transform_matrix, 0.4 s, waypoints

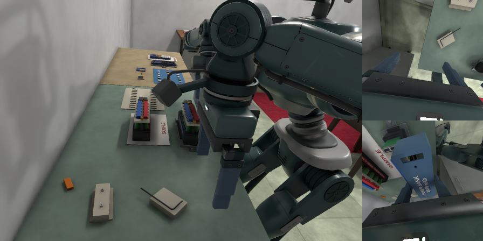R 285 -53 136, 1 42 -91, -100 0 0, 53. L 381 378 181, 0 0 -100, 0 -100 0, 110. Base. Camera 488 665 417, -16 -87 -46, -99 12 11
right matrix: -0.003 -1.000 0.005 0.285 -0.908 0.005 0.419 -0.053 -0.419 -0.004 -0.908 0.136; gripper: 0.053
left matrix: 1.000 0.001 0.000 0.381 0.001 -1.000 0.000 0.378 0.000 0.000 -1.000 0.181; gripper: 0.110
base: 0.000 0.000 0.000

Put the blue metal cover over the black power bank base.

right matrix: -0.002 -1.000 0.005 0.294 -0.908 0.004 0.419 -0.052 -0.419 -0.004 -0.908 0.136; gripper: 0.044
left matrix: 1.000 0.001 0.000 0.381 0.001 -1.000 -0.001 0.378 0.000 0.001 -1.000 0.181
